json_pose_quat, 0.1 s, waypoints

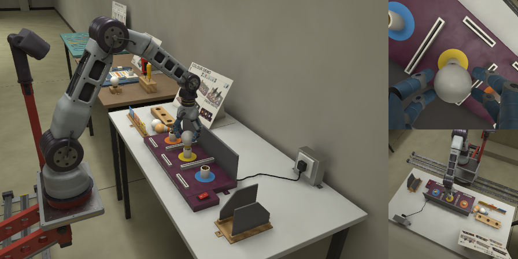R 815 64 139, 0 0 -100, -64 77 0, 57, tips 18 -36 146, 18 36 146, -18 36 146, -18 -36 146. Camera 277 -1055 807, 40 79 -46, 90 -44 2
{"arm": {"position": [0.815, 0.064, 0.139], "rotation": [0.001, -0.338, 0.941, 0.001], "gripper": 0.057, "thumb": [0.018, -0.036, 0.146], "index": [0.018, 0.036, 0.146], "middle": [-0.018, 0.036, 0.146], "ring": [-0.018, -0.036, 0.146]}}

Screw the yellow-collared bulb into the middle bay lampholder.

{"arm": {"rotation": [0.001, -0.342, 0.940, 0.000], "thumb": [0.018, -0.037, 0.146], "middle": [-0.018, 0.037, 0.146]}}
